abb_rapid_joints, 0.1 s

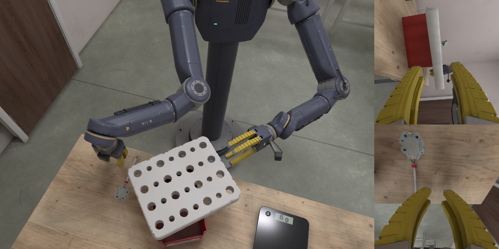R joints 70 -13 67 79 57 131 90, 619 -464 65, -13 -6 -99, -33 -94 11, 27. L joints 44 30 -59 101 -112 12 -111, 651 -48 138, 49 -87 0, 0 0 100, 64. Camera 1090 -209 992, -55 1 -83, 3 100 0
T_ROB_R: MoveAbsJ [69.6,-12.6,66.9,79.5,57.2,130.8,89.9], vmax, fine, tool0;
T_ROB_R: g_MoveTo 27.0;
T_ROB_L: MoveAbsJ [43.9,29.7,-59.1,101.5,-112.2,12.2,-111.3], vmax, fine, tool0;
T_ROB_L: g_MoveTo 64.4;

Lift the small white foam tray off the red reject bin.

T_ROB_R: MoveAbsJ [69.7,-12.6,66.9,79.5,57.2,130.8,89.8], vmax, fine, tool0;
T_ROB_R: g_MoveTo 26.0;
T_ROB_L: MoveAbsJ [44.4,28.0,-59.1,100.0,-112.9,12.7,-111.3], vmax, fine, tool0;
T_ROB_L: g_MoveTo 63.8;
